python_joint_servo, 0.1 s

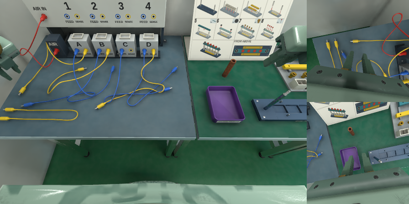R joints 135 74 -121 124 -122 88 -156, 466 -344 211, 34 0 -94, 0 -100 0, 26. L joints 111 71 -114 97 100 -94 123, 503 497 122, 14 31 -94, 91 -42 0, 26. Torso joints 288. Base. Head 0 59. Camera 154 0 507, 51 0 -86, 0 -100 0
right.servo_j([2.350, 1.297, -2.120, 2.166, -2.127, 1.530, -2.721])
right.gripper.move(0.026)
left.servo_j([1.942, 1.234, -1.985, 1.697, 1.746, -1.634, 2.148])
left.gripper.move(0.026)
torso.move(0.288)
base.move(0.000, 0.000, 0.000)
head.move(0.002, 1.030)

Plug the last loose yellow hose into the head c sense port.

left.servo_j([1.908, 1.311, -2.009, 1.731, 1.706, -1.629, 2.282])
